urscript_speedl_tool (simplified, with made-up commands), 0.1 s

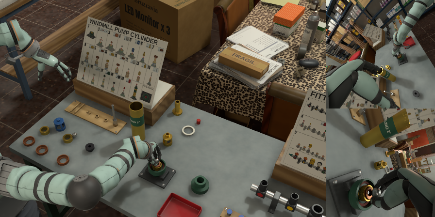R -41 1124 888, 33 94 -8, 25 0 97, 16, tips 13 24 104, 20 53 106, 5 52 105. L -391 812 1003, 0 100 0, -100 0 2, 81, tips 13 10 103, 18 -89 104, 3 -90 105. Base. Camera 1214, -1 69 72, 100 1 0

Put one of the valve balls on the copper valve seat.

right: speedl(in_tool([0.011, 0.004, 0.017, 0.00, 0.00, 0.00]), a=5)
right: rq_move(252)
right: set_thumb([0.000, 0.000, 0.000])
right: set_index([0.000, 0.000, 0.000])
right: set_middle([0.000, 0.000, 0.000])
left: speedl(in_tool([0.000, 0.000, 0.000, 0.00, 0.00, 0.00]), a=5)
left: rq_move(0)
left: set_thumb([0.000, 0.000, 0.000])
left: set_index([0.000, 0.000, 0.000])
left: set_middle([0.000, 0.000, 0.000])
set_base([0.000, 0.000, 0.00])
